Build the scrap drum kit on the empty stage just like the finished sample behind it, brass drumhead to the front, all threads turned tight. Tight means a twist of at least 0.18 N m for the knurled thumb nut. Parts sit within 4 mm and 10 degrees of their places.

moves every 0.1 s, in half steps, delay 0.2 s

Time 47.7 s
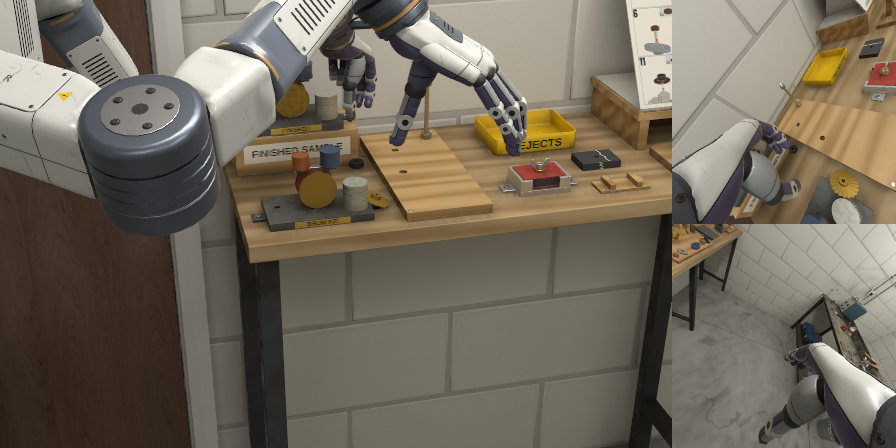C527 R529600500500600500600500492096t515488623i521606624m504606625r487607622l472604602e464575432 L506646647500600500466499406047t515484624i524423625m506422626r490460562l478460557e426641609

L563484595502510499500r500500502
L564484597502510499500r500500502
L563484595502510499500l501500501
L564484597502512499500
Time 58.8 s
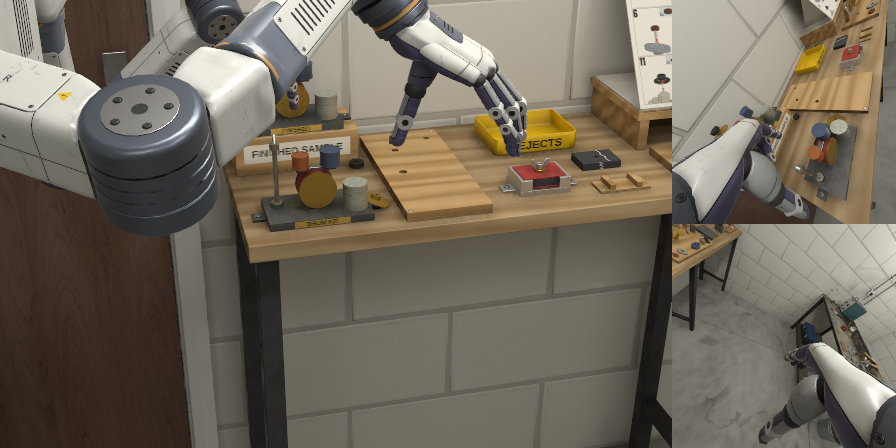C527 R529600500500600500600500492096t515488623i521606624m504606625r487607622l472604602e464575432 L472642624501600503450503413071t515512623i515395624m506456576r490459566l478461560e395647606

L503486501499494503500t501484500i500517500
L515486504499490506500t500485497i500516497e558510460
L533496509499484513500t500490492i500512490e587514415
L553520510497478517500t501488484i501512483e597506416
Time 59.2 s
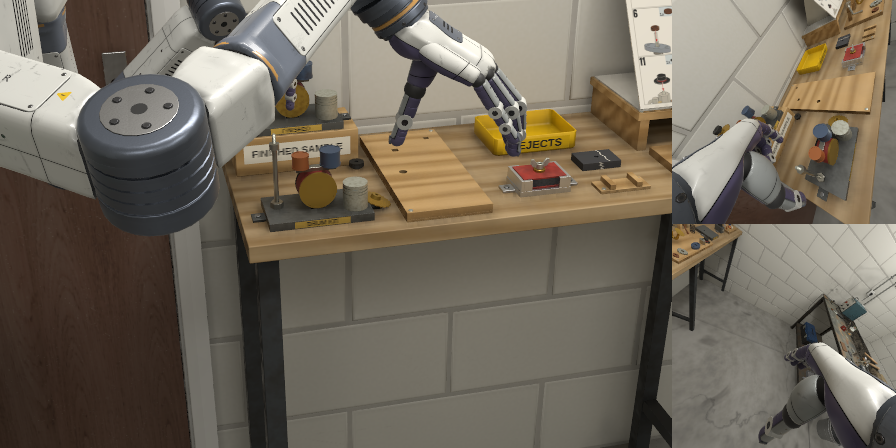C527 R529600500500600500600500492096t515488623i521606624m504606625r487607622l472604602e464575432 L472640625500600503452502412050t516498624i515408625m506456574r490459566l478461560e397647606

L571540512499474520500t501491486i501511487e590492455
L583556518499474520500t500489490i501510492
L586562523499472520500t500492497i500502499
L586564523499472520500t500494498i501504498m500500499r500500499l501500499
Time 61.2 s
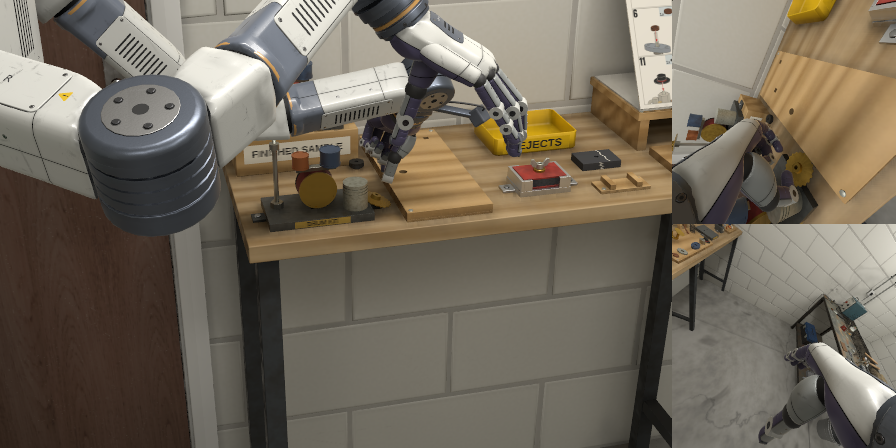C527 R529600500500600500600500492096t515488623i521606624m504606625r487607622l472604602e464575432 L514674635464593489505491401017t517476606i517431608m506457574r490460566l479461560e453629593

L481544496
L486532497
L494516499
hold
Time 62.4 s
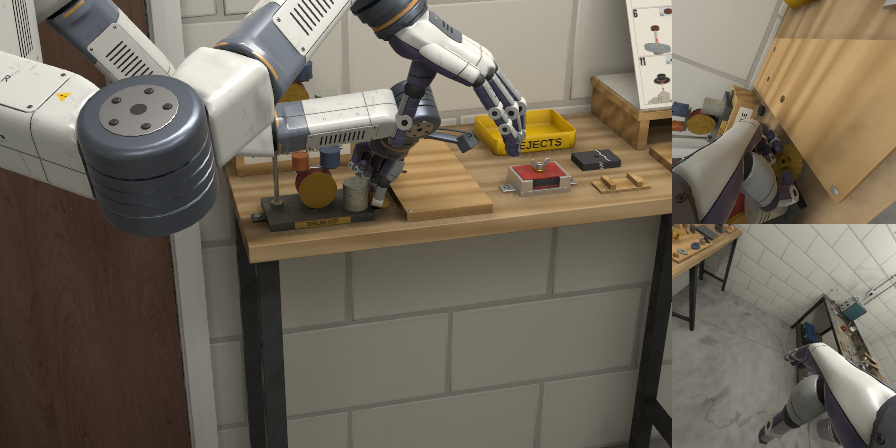C527 R529600500500600500600500492096t515488623i521606624m504606625r487607622l472604602e464575432 L510683634465593492506494400016t517475606i517431607m506457574r490460566l479461560e448633591

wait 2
L494516495t501500501
L494520495
hold
Li499499503
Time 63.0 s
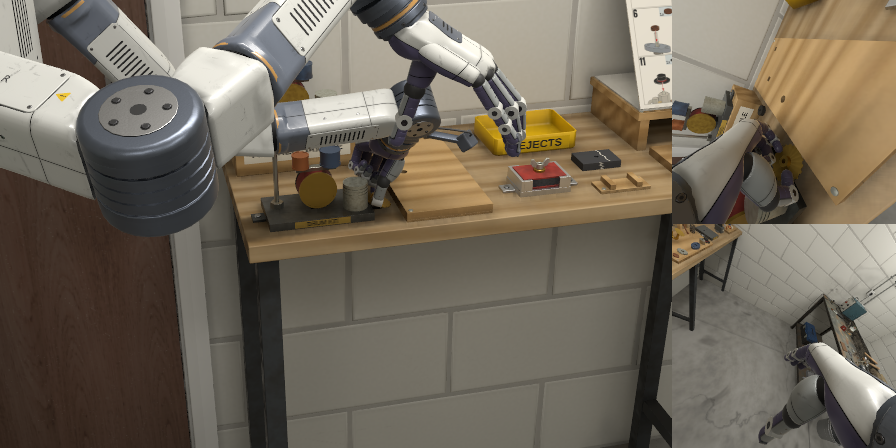C527 R529600500500600500600500492096t515488623i521606624m504606625r487607622l472604602e464575432 L510683634465593492506494400016t517475606i517431607m506457574r490460566l479461560e448633591

hold
hold
L491522494
L490524492i499498504
L490526492
Lt501501501
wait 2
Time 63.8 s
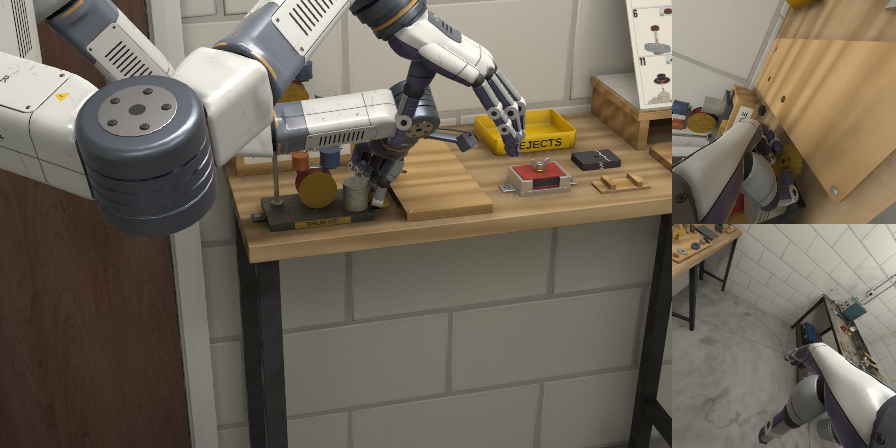C527 R529599500500600500600500492096t515488623i521606624m504606625r487607622l472604602e464575432 L510683633466594492506494400016t517475606i517431607m506457574r490460566l479461560e448633591

Lt501496501i500504502
Lt501495500i501504501
hold
Li501504501
hold
Lt500503501i500503502
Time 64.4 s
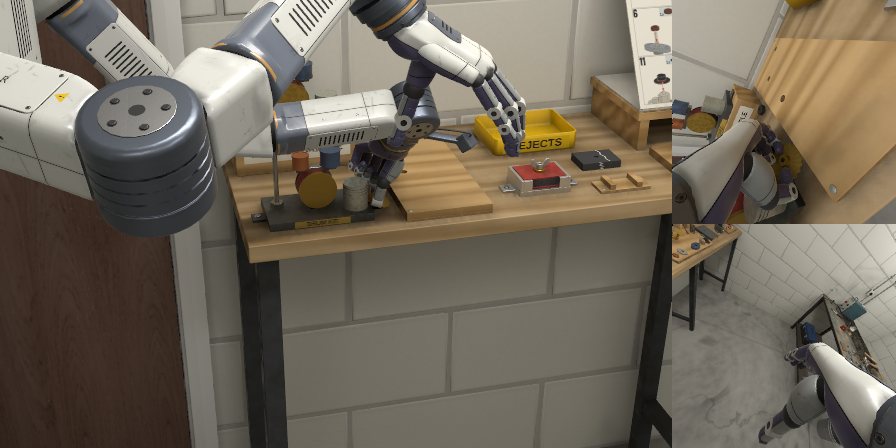C527 R529600499500600500600500492096t515488623i521606624m504606625r487607622l472604602e464575432 L510683633466594492506494400012t517473606i518434606m506457574r490460566l479461560e448633591

Li500503502
Li500503502
hold
Lt500501501i499498502
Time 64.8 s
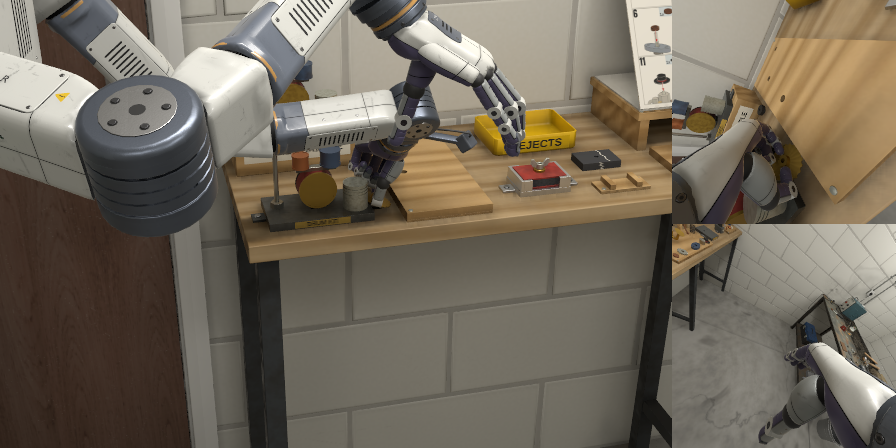C527 R529599500500600500600500492096t515488623i521606624m504606625r487607622l472604602e464575432 L510684633466594492506494400009t517471605i518437606m506457574r490460566l479461560e448633591

Lt501499501i500500501m500500498r500500498l500500498
Lt501498501i500501501m500500497r500500497l501500497
Lm500500497
Lm500500497r500500497l501499497
Lt501499501i500502502m500500497r500500497
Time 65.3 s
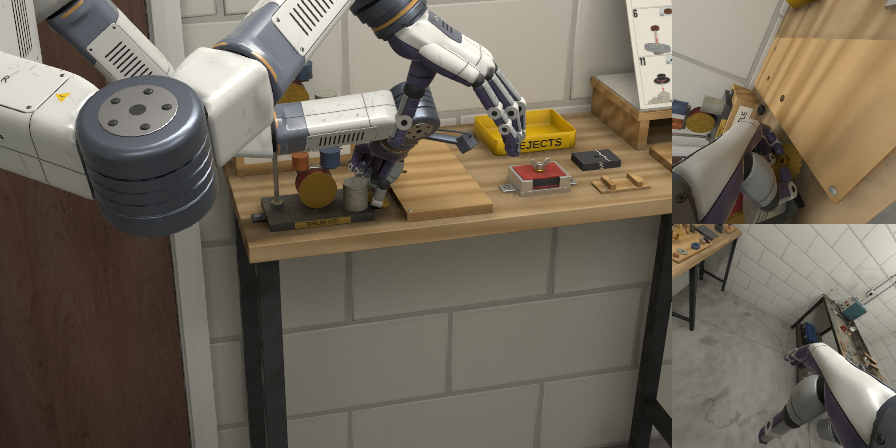C527 R529599500500600500600500492096t515488623i521606624m504606625r487607622l472604602e464575432 L510684633466594492506494400008t517470604i518438605m506456573r490460565l479461558e448633591

hold
Lm500500497r500500497l500500498
L491520497
L493514497t500499501i500502502m500500497r500500497l500500498
L497506499
L499502503
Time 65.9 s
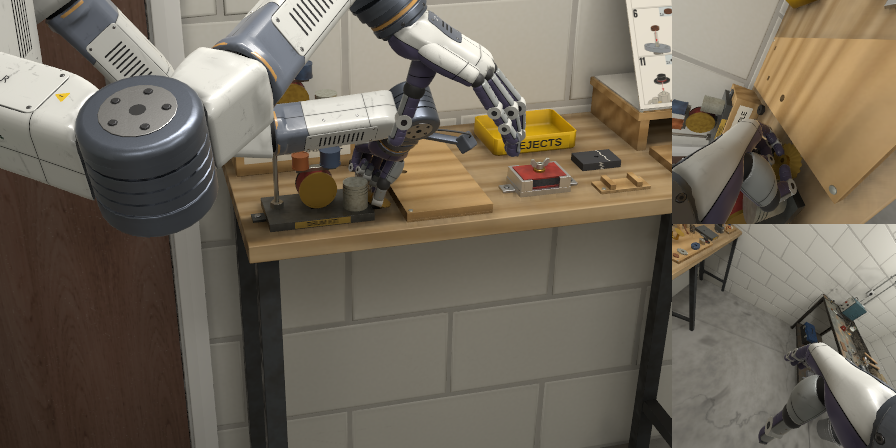C527 R529599500500600500600500492096t515488623i521606624m504606625r487607622l472604602e464575432 L510684633466594492506494400005t518468604i519439605m506456568r490460560l479460555e448633591

L499498503t500498500i500503501m500499499r500499499l500499499
L499498503
Lt500497499i500504499m500499499r499498499
hold
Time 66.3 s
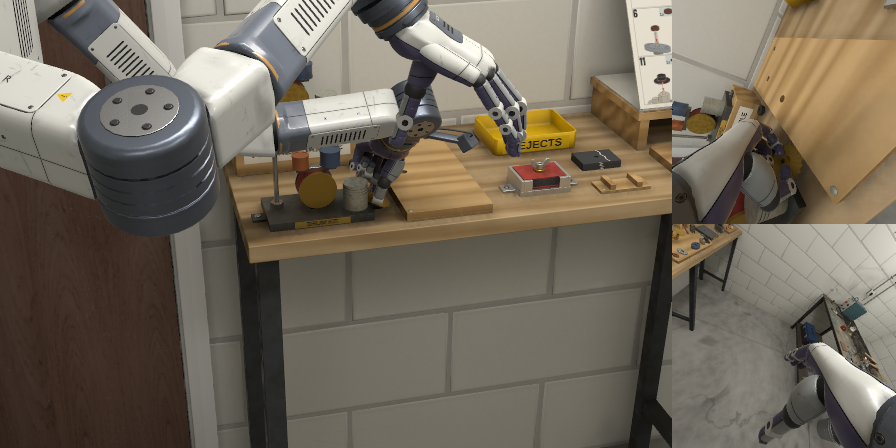C527 R529600500500600500600500492096t515488623i521606624m504606625r487607622l472604602e464575432 L510683633464593491506493400005t518468606i519440607m506456565r490460558l479460553e448633591

hold
hold
L503494501
L506486501
L508474502
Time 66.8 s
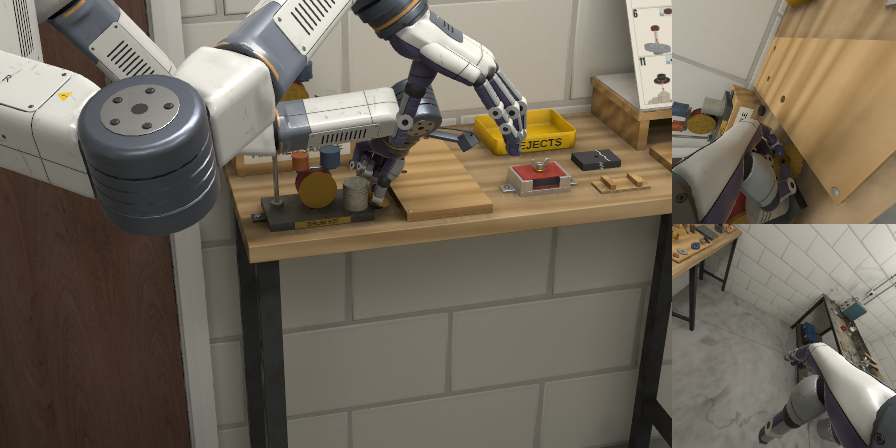C527 R529600500500600500600500492096t515488623i521606624m504606625r487607622l472604602e464575432 L510683634464593491506493400005t518467606i518440607m506455564r490458557l478459552e448633591

L509464503
L509464503t500497498i501505498
L509470503
L506482501
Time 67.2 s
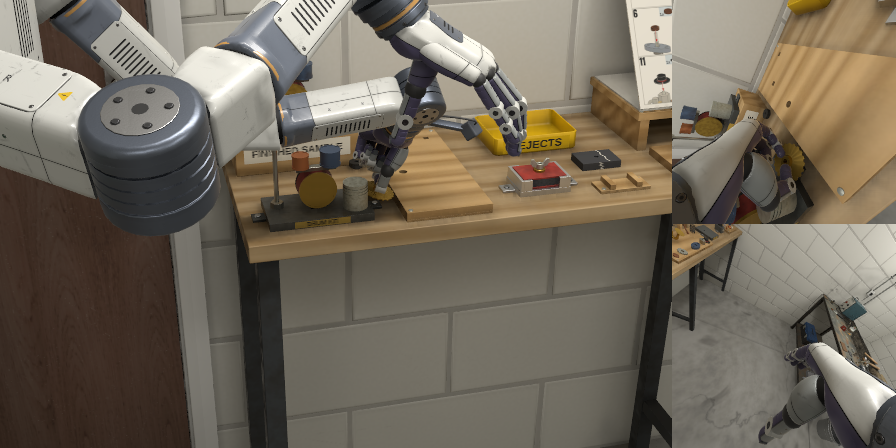C527 R529600500500600500600500492096t515488623i521606624m504606625r487607622l472604602e464575432 L512678634464593491506493400004t518467606i518441607m506455564r490458557l478459552e450632592

hold
hold
hold
L511502502503500493500
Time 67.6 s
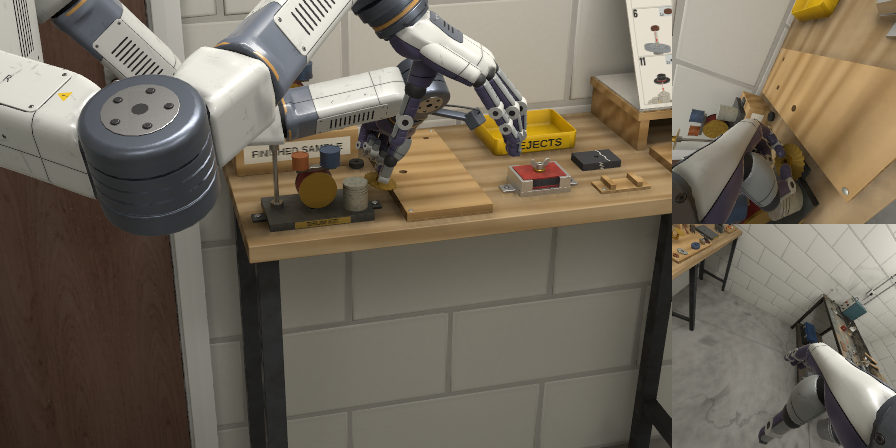C527 R529600500500600500600500492096t515488623i521606624m504606625r487607622l472604602e464575432 L513674634464593491506493400004t518467606i518441608m506455564r490458557l478459552e451630592

L522504504503504483500
L535504508505506475500
L540506509506508467500
L544508511507508464500
L541510510508508465500
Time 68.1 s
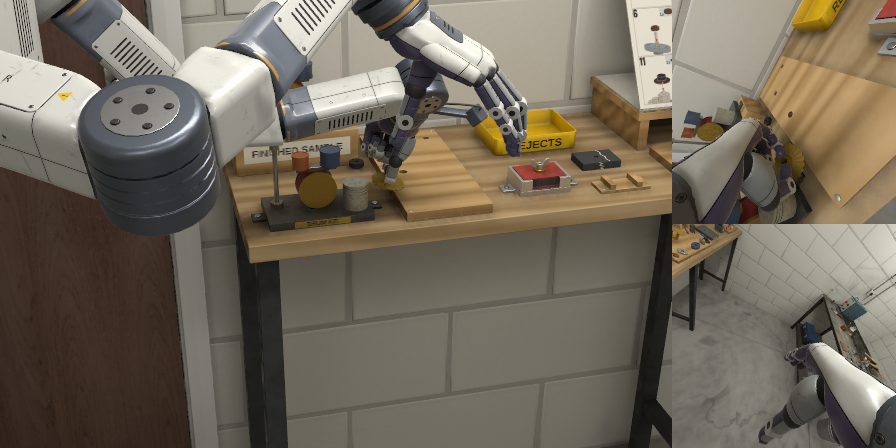C527 R529600500500600500600500492096t515488623i521606624m504606625r487607622l472604602e464575432 L517675635473596494504494400004t518467606i518441608m506455564r490458557l478459552e450631592

L536512509507508471500e480512516
L525520505504506481500e479512526
L514520503502502489500e485506525
L506520501e491504516
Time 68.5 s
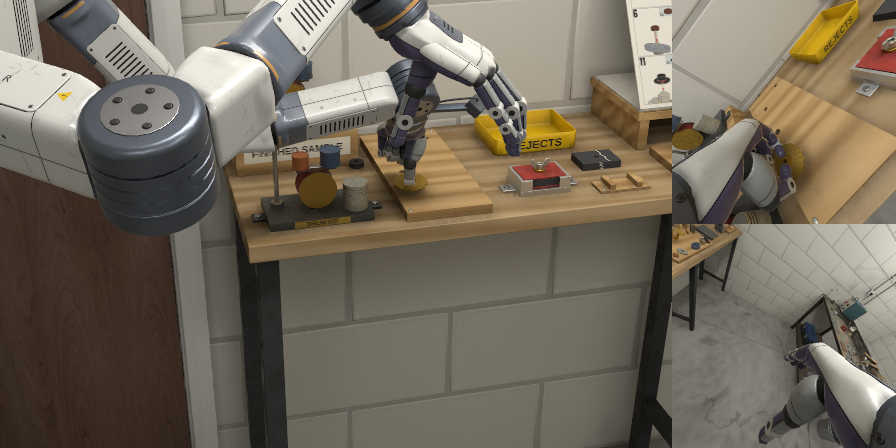C527 R529600500500600500600500492096t515488623i521606624m504606625r487607622l472604602e464575432 L526677637495600499498499400004t518467606i518441608m506455564r490458557l478459552e447634592

Le494500509
L500504500499500498500
hold
L500502500
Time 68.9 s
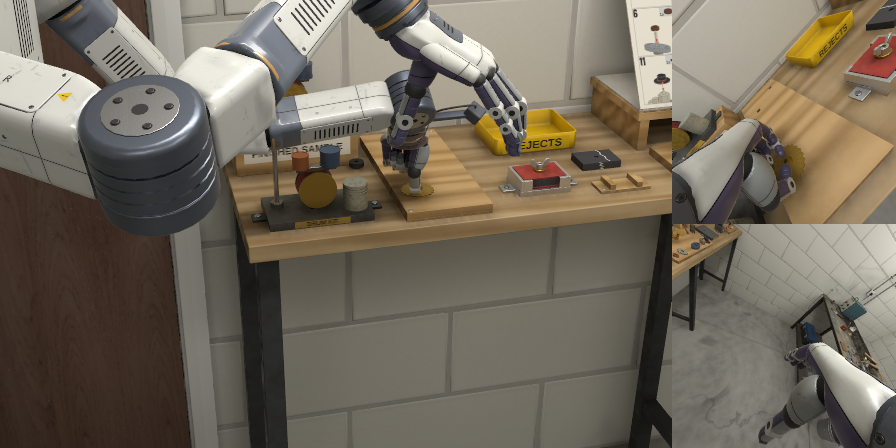C527 R529600500500600500600500492096t515488623i521606624m504606625r487607622l472604602e464575432 L528680638500600500497500400004t518467606i518441608m506455564r490458557l478459552e445634596

hold
Lt500499500i501503499
Lt499500500i500501500
Lt500502501i500498500
Lt500505501i499495500
Lt500507500i499492500m500501502r500500502l500500502
Lt500504500m500501505l500500503
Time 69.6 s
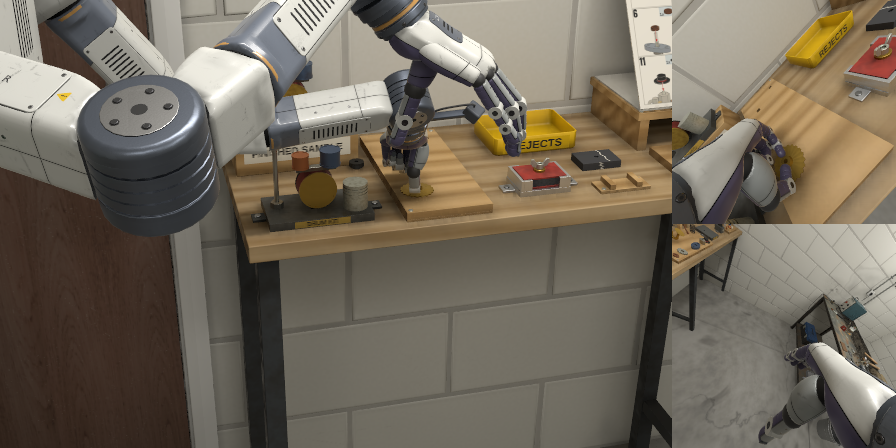C527 R529600500500600500600500492096t515488623i521606624m504606625r487607622l472604602e464575432 L528680638500600500497500400005t517468606i518440608m506455564r490458557l478459552e445635596

L500500500m500501507r501503504l500501503
Li500499500m500500506r501503504l500500503
Lm500500505r500502504
Li500501500l500500502
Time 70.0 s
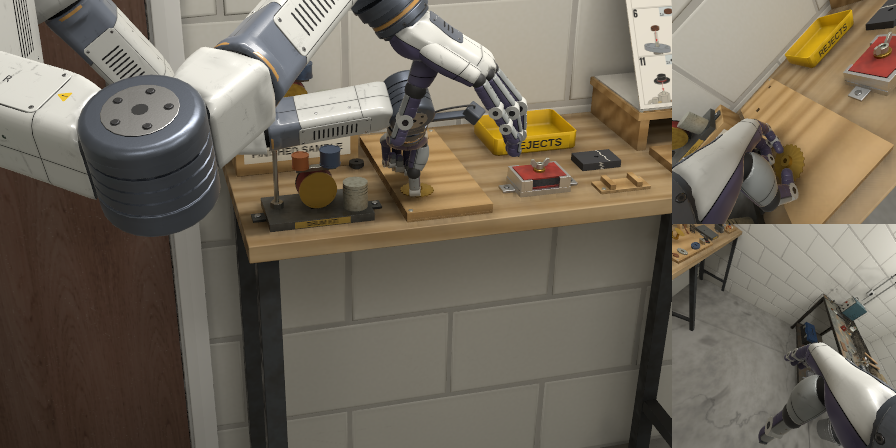C527 R529600500500600500600500492096t515488623i521606624m504606625r487607622l472604602e464575432 L528681638500600500497500400013t518473607i517433608m506457570r490460561l478460555e445635596

Lr500499503l501502503
L500502500r500500502
L500504500r500500502e497498514
L500506500r500499501e496498519
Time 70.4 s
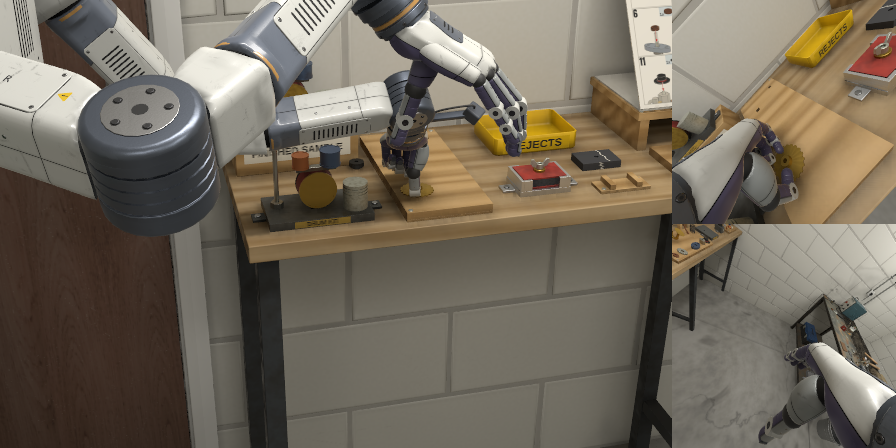C527 R529600500500600500600500492096t515488623i521606624m504606625r487607622l472604602e464575432 L528681638500600500497500400013t518473607i517433608m506457574r490460565l478461558e445635596

Le497498517
hold
hold
L500502500t500495500i500505501
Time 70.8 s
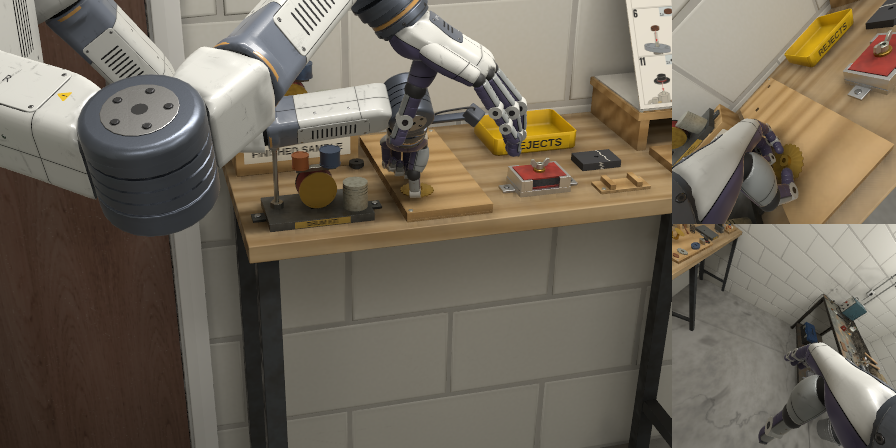C527 R529600500500600500600500492096t515488623i521606624m504606625r487607622l472604602e464575432 L528681638500600500497500400013t518473607i518434607m506457574r490460566l479461559e444634599

L500504500
hold
L500504500i501505500
Lt500503500i501505500
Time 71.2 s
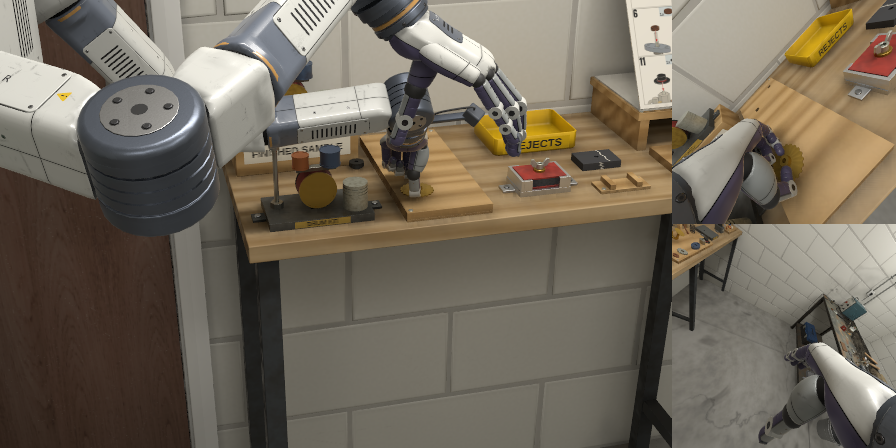C527 R529600500500600500600500492096t515488623i521606624m504606625r487607622l472604602e464575432 L528681638500600500497500400007t518469607i518438608m506457574r490460566l479461559e444634599

Li501505500
Lt500499499i500501499
Lt500495498i500501499m500500497r500500497l500499498
Ll501500497
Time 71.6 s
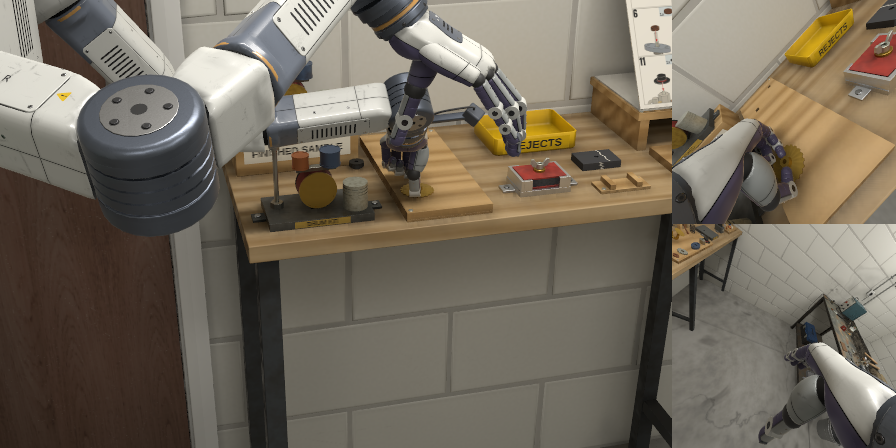C527 R529600500500600500600500492096t515488623i521606624m504606625r487607622l472604602e464575432 L528681638500600500497500400007t518471607i519442608m506457574r490460566l479461559e444634599

Lt500495498i500503499m500500497l501500497
Lm500500497r500500497l501500498
Lt500497499m500500497l500500498
hold
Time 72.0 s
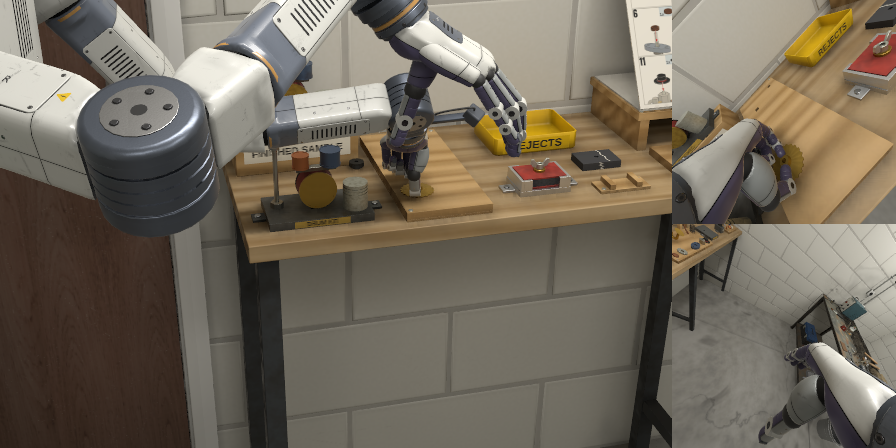C527 R529600500500600500600500492096t515488623i521606624m504606625r487607622l472604602e464575432 L528681638500600500497500400004t518468606i518441607m506456571r490460563l479461557e444634599

Lm500500497r500500497l500500498
L501500502
L501490502
L498474501500502500500m500499498r499499498l500499499
L487446502500504500500
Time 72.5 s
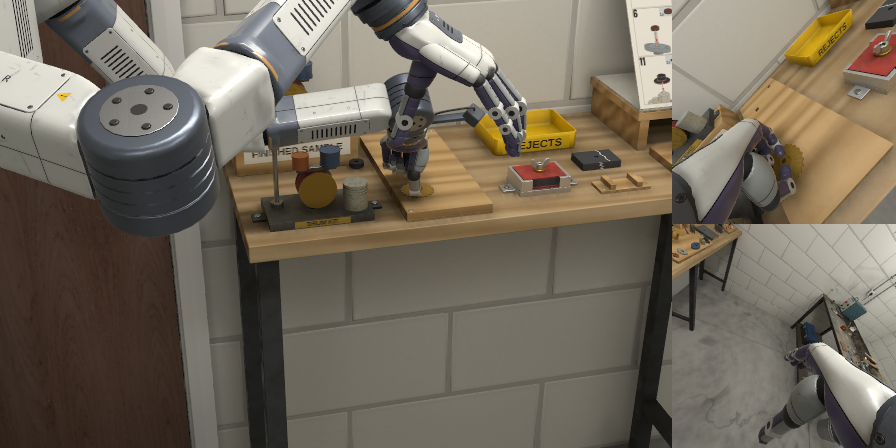C527 R529600500500600500600500492096t515488623i521606624m504606625r487607622l472604602e464575432 L528681638500600500496500400004t518468607i518441608m507456567r491460560l479461554e444634599

L472424502500508500500
L449414506500514500500r500499499l500499499
L429416510500520500500
L416416512501524502500
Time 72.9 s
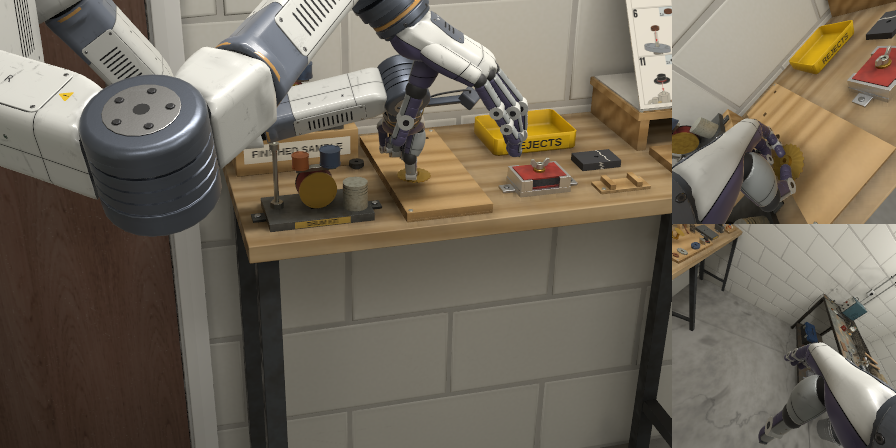C527 R530600500500600500600500492096t515488623i521606624m504606625r487607622l472604602e464575432 L526672638500600500494500400004t518467607i518441608m507455565r490459558l478460553e442636600

L415418510499524503500
L411420505498526501500
L407428496498526501500e432514535
L400442482500526500500e423516529
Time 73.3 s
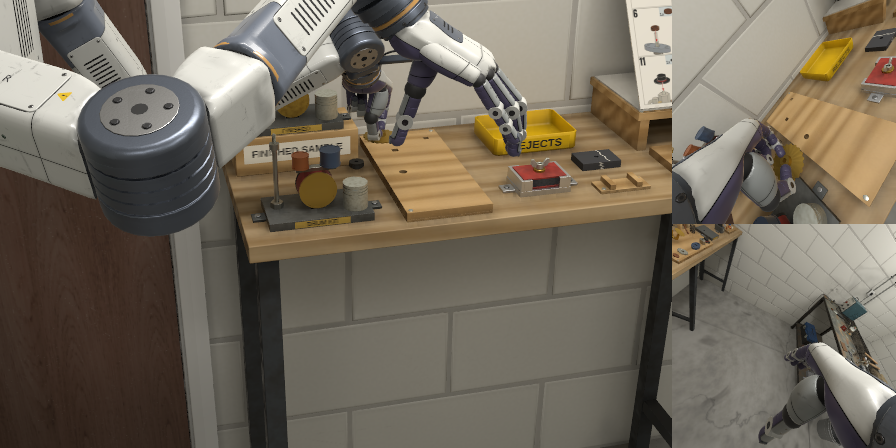C527 R529600500500600500600500492096t515488623i521606624m504606625r487607622l472604602e464575432 L511656640500600501479501402004t518467607i518441608m507455565r490458557l478459552e429641605

L395458468501526502500e415516517
L393478454499526503500
L398492447498524501500
L409510446498522501500
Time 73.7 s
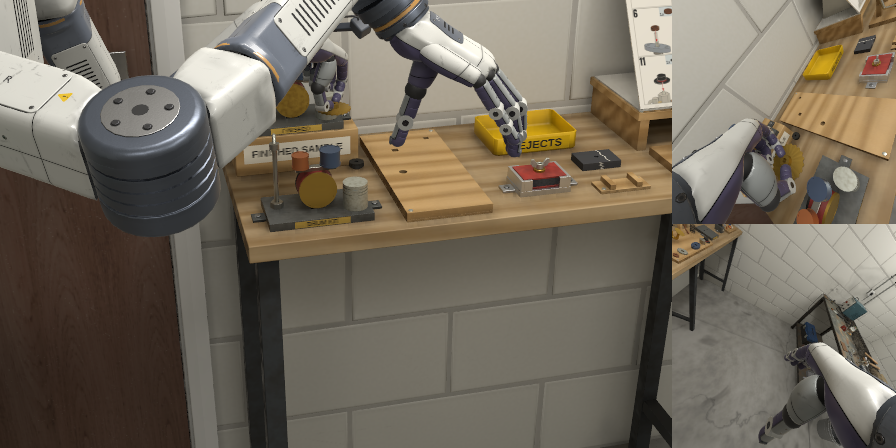C527 R529600500500600500600500492096t515488623i521606624m504606625r487607622l472604602e464575432 L494645638501600500464501407004t518467607i518441608m507455565r490458557l478459552e414644610

L425522455498518501500
L455530473
L482530491498504501500
L499522498
